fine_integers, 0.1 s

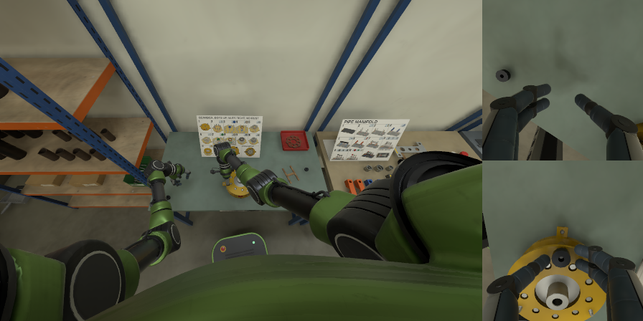R 505 1 907, 2 1 -100, 100 0 2, 35, tips 0 -27 145, 12 25 147, -12 25 147. L 542 264 919, 0 0 -100, 45 -89 0, 35, tips 0 26 145, 12 -25 147, -12 -26 147. Base. Head -11 60. Camera 101 -11 1827, 49 -9 -87, -19 -98 0
50471,60,90749,22186,22226,320,3465,0,-2662,14523,1152,2515,14675,-1151,2511,14660,54170,26423,91875,30530,7336,-22,3465,0,2636,14542,1151,-2498,14680,-1151,-2581,14694,0,0,0,-1862,10496

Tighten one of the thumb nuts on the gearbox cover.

50272,58,90850,13623,28306,25,3465,0,-2667,14582,1151,2558,14682,-1152,2565,14667,54159,26437,91880,30521,7335,-21,3416,0,2671,14549,1151,-2487,14686,-1151,-2570,14699,-15,10,2,-1858,10496
